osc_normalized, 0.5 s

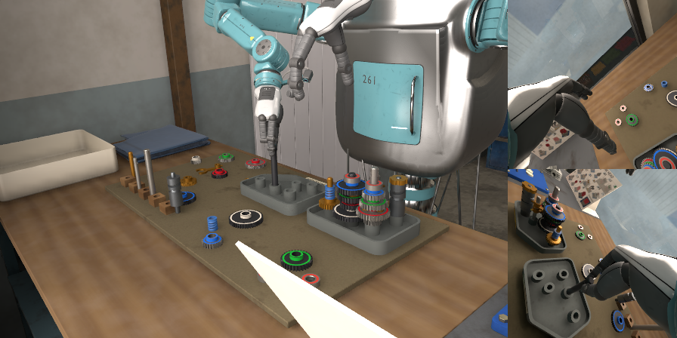R 448 -68 931, 1 2 -100, 79 61 3, 2, tips 15 34 124, 16 57 125, 6 44 63. L 549 180 1112, 0 0 -100, -100 0 0, 96, tips 15 12 123, 21 -106 124, 4 -106 125. Base. Camera 1048 652 1227, -57 -75 -34, -78 62 -6

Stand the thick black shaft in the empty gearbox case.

[0.001, -0.001, -0.071, 0.000, 0.000, 0.000, 1.00, 0.000, 0.000, 0.000, 0.000, 0.000, 0.000, 0.000, 0.000, 0.000, 0.000, 0.000, 0.000, 0.000, 0.000, 0.000, -1.00, 0.000, 0.000, 0.000, 0.000, 0.000, 0.000, 0.000, 0.000, 0.000, 0.000, 0.000, 0.000]
